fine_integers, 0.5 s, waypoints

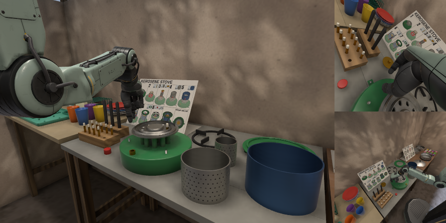R 468 273 146, -1 -2 -100, 72 70 -2, 18, tips 20 30 149, 20 83 150, 8 51 88, -14 48 80. Base. Camera 51 -386 357, 67 70 -25, 72 -69 -3
46798,27268,14555,12201,28935,-264,1849,1974,2971,14889,1997,8316,15048,812,5144,8844,-1361,4833,7961,0,0,0

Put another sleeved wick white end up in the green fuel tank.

43732,40119,11284,11056,29381,-137,1792,1960,2985,14889,1977,8281,15040,811,5228,9003,-1363,4833,7972,-2,0,0
